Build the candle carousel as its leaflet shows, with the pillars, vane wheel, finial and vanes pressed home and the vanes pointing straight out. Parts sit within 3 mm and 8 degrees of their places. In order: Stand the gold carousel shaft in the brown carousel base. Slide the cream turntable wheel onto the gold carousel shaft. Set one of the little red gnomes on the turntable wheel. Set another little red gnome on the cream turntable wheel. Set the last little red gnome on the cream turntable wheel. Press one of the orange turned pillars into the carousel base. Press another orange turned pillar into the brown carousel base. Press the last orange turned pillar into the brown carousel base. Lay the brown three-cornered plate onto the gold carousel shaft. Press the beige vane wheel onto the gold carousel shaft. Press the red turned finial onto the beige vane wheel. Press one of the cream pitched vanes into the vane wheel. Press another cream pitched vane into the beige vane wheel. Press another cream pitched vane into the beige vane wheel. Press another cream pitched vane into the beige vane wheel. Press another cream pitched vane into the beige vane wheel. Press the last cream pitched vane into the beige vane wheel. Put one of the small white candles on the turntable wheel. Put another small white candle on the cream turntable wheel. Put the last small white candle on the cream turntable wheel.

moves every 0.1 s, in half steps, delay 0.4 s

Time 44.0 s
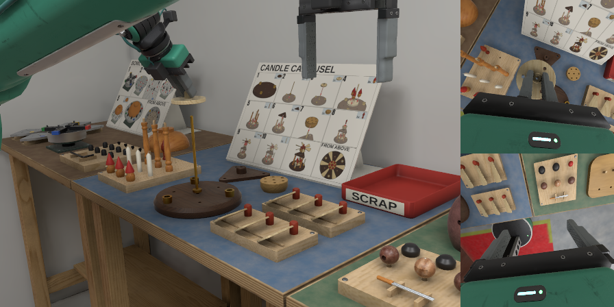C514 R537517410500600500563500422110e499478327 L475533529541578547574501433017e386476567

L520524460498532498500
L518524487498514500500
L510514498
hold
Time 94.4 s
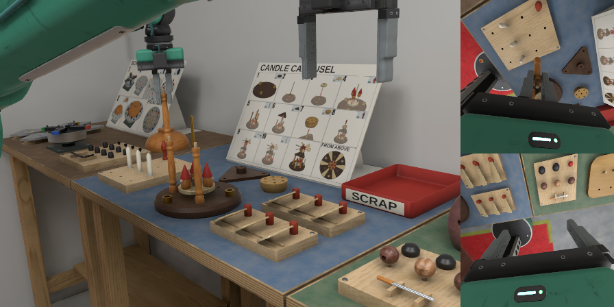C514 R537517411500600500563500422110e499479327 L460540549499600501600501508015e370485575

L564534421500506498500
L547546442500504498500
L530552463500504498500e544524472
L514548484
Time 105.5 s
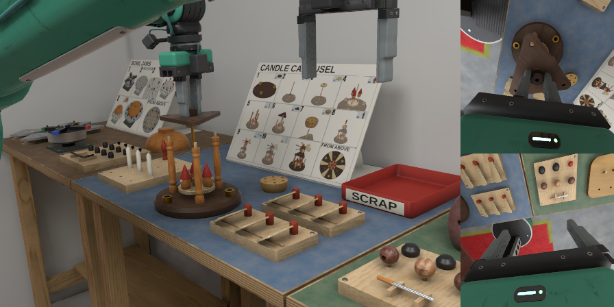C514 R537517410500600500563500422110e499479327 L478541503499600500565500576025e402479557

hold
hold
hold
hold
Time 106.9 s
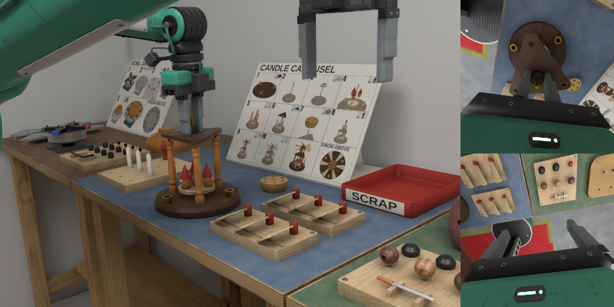C514 R537517410500600500563500422110e499478327 L478551503499600500565500576025e403483558

hold
hold
L498500500500500500511
hold
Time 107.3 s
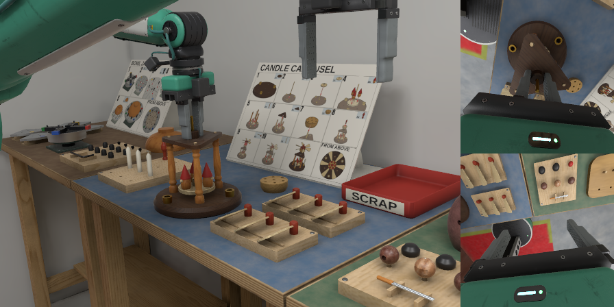C514 R537517410500600500563500422110e499478327 L478553503499600501565500576025e404484558

hold
hold
hold
hold
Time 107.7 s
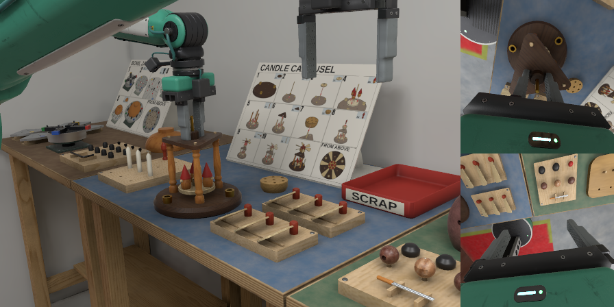C514 R537517410500600500563500422110e499478327 L478553503499600501565500576036e404484558

L498474500
L500450498
L513446490
L532456483
L565480479500498500500
L594504481500496500500
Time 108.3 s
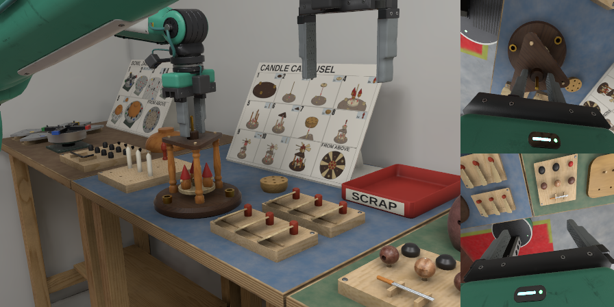C514 R537517411500600500563500422110e499478327 L478550503499600501565500576036e404483558

L607530495500494500500
L604546517500494498500
L590560544500494498500
L575568563
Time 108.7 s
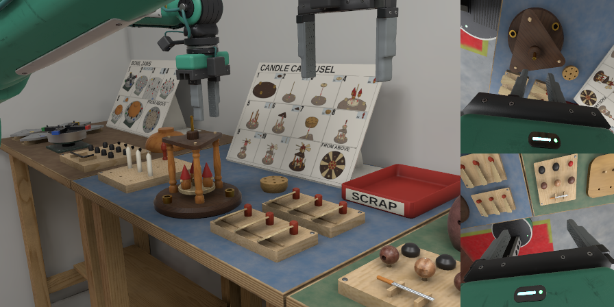C514 R537517410500600500563500422110e499478327 L489543499498600501564500577036e410480552

L556572568501496496500
L539572567501496496500
L525568557
L513562540
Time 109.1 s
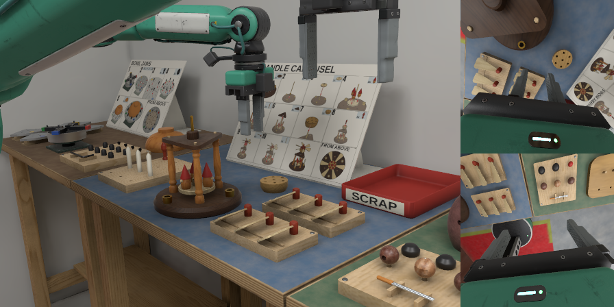C514 R537517410500600500563500422110e499478327 L511554504498600500560502580036e424489538

L504550526
L500536512
L498518502
hold
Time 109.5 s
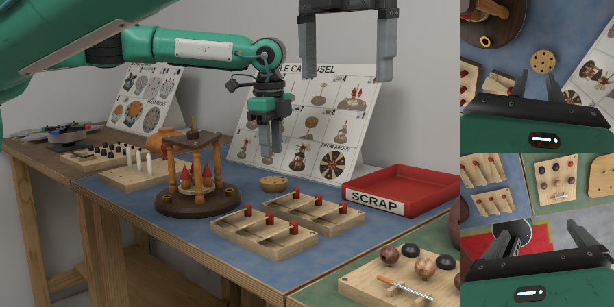C514 R537517411500600500563500422110e499478327 L520570516499600500559501581036e429501533

L496498501
hold
hold
hold
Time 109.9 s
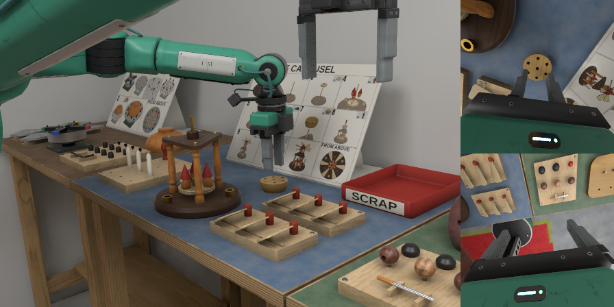C514 R537517410500600500563500422110e499478327 L521576518499600500559501581036e430506532

L496512501500498500540
L494528501500498500540
L496538501500500500540
L496538501500500500521
L496532499
L496522501
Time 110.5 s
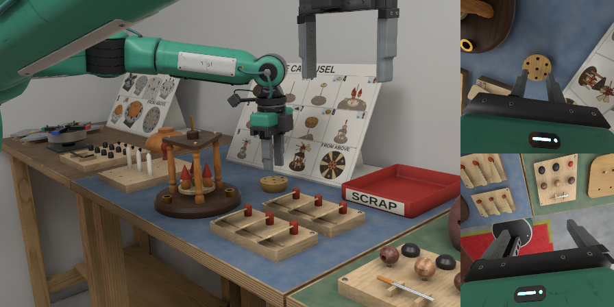C514 R537517410500600500563500422110e499478327 L521577518499600500558500581041e430507532

L496512501
hold
hold
hold
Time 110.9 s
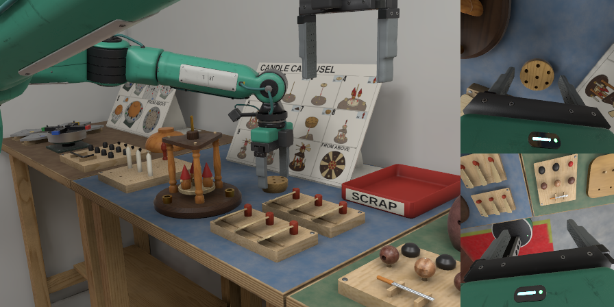C514 R537517410500600500563500422110e499478327 L521586518499600500558501581084e430511530

hold
L496498499500500500460
L496498501500500500460
L496498501500500500460
L496498501500500500490
L496498499500500498490
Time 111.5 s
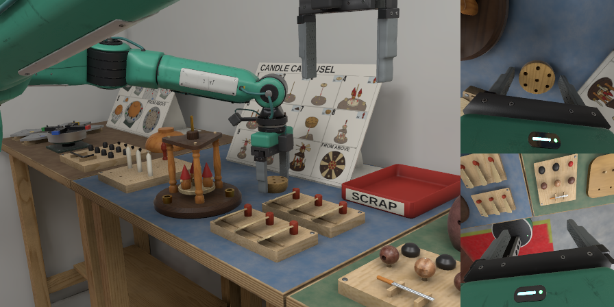C514 R537517410500600500563500422110e499478327 L521588518499600500558501581084e430512530

L496498499500500498490
L496498499500500500500
hold
hold
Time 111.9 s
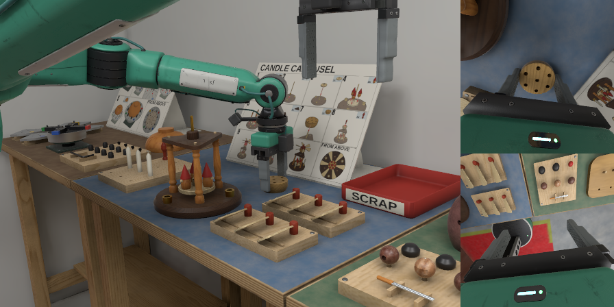C514 R537517410500600500563500422110e499478327 L521588519499600500558501581063e430513530

hold
hold
L496470501
L496440501
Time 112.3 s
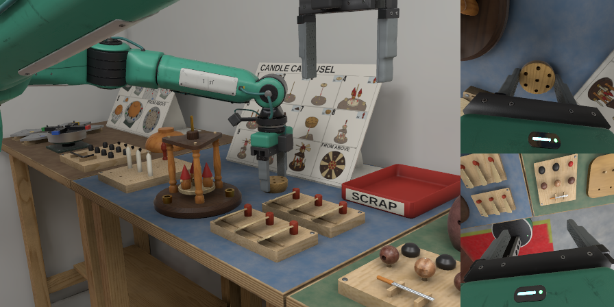C514 R537517410500600500563500422110e499478327 L521588518499600500558500581063e430512530

L489410498500502500500
L481390493500504500500
L470380489500506500500e482426523
L459380484500510500500
L444386479500512500500
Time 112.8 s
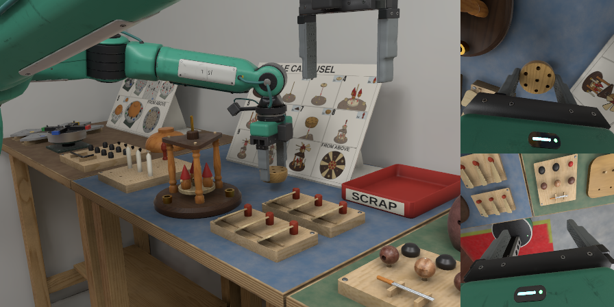C514 R537517410500600500563500422110e499478327 L520579518499600500558500581063e429509532

L433394475498516502500
L418406469498520502500
L409420464498522502500
L402440461498522502500
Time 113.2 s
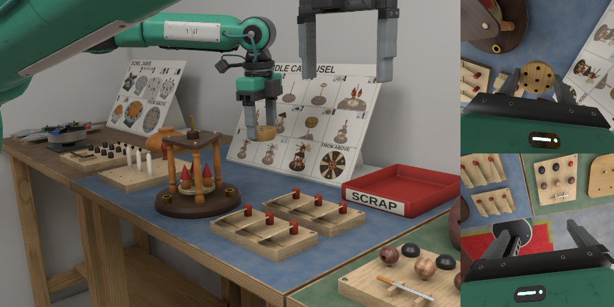C514 R537517410500600500563500422110e499478327 L513554516500600501563499577063e424493539

L402460461498522502500
L414488468500520500500
L431512475500516502500
L457526485498510502500e486510514
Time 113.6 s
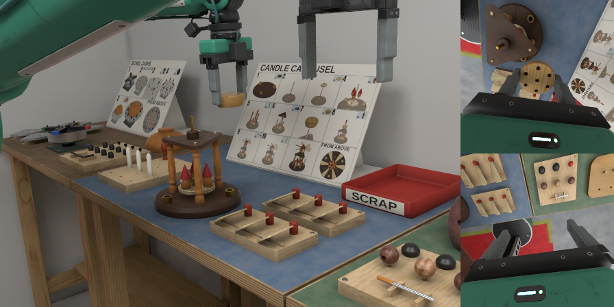C514 R537517410500600500563500422110e499478327 L496535509500600501574500567063e413480549

L481530493498506500500e497512507
L491520497
L496506499
hold
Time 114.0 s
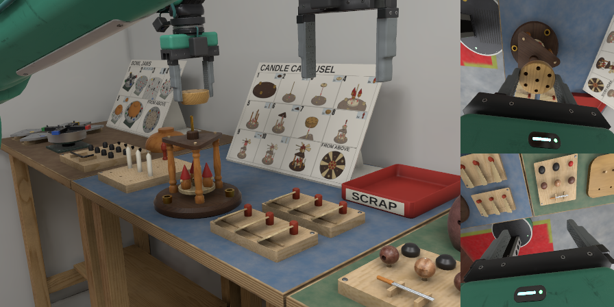C514 R537517410500600500563500422110e499478327 L479533503499600501583500556063e403476556

hold
hold
L498502500
L498506500
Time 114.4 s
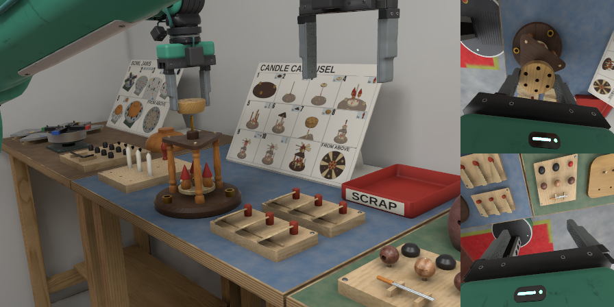C514 R537517410500600500563500422110e499478327 L478537503499600501583500555063e402478557

L496508501
L496508501
L496508501
L496508501
L498508500
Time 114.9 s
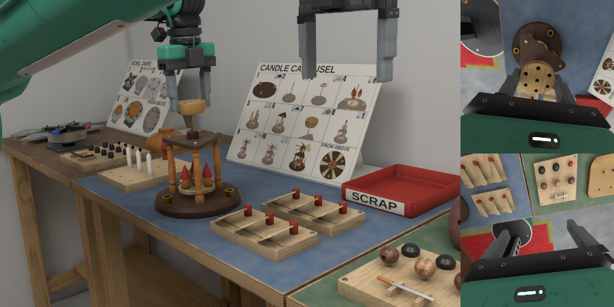C514 R537517410500600500563500422110e499478327 L478538503499600501583500555063e402478557

L498510500
L496510501
hold
hold
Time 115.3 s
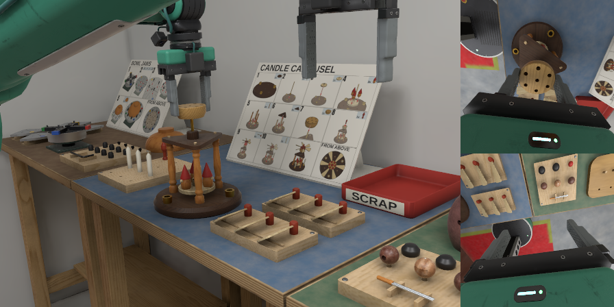C514 R537517410500600500563500422110e499478327 L478540503499600501583500555063e402479558

hold
L498514500
L498522500
L496524501
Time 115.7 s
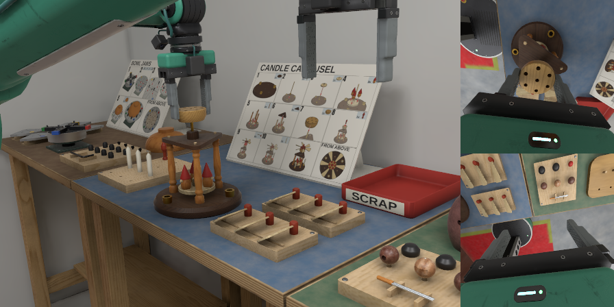C514 R537517410500600500563500422110e499478327 L478542503499600501583500555063e402480558

L496520503500500502500
L496510503
L496500501
L496498501
hold
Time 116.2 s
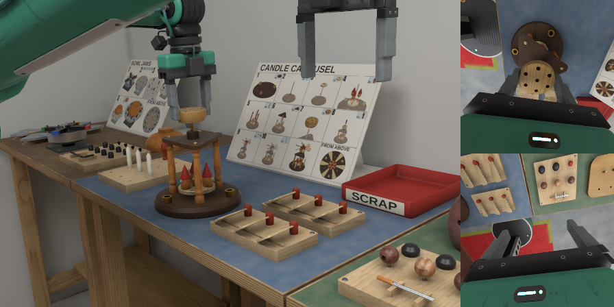C514 R537517410500600500563500422110e499478327 L478542503500600501584500555063e403480558

hold
hold
hold
hold
